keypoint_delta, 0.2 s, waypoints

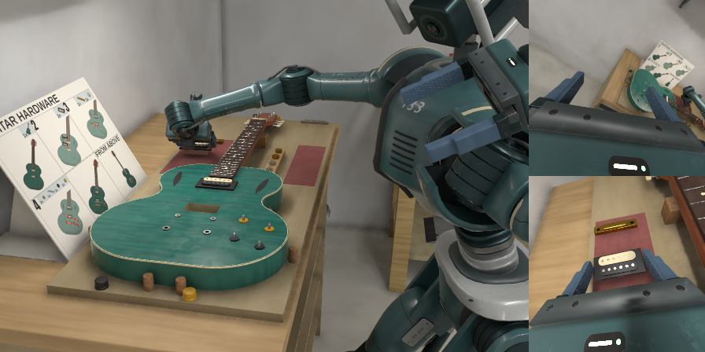R -186 557 1541, 9 60 79, 99 0 -11, 88. L 183 205 645, -88 46 8, -4 -24 97, 110. Base. Camera 616, 0 39 92, 100 -1 0

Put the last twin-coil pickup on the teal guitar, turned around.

R511480489487500490469500514 L501500500 B500500500
